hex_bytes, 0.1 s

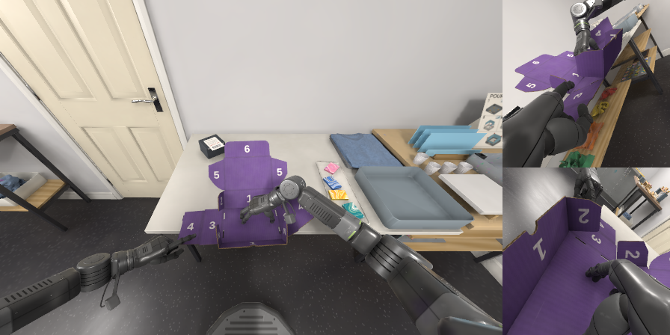R 28 613 348, -2 100 1, -100 -2 2, 96, tips 16 -8 123, 24 106 124, 6 106 125, -10 40 66, -21 39 59. L -266 643 233, 40 88 24, -71 47 -52, 0, tips 33 -79 95, 27 -144 96, 6 -40 64, -10 -38 58, -22 -38 55. Base. Head 0 41. Camera 1408, 0 68 73, 100 0 0

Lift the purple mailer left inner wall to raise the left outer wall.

80080080080080080000880080080080080080080080080080080080080080080085282E8218767FE737FF6800800800800800800800800800800800800800800800800800800800800
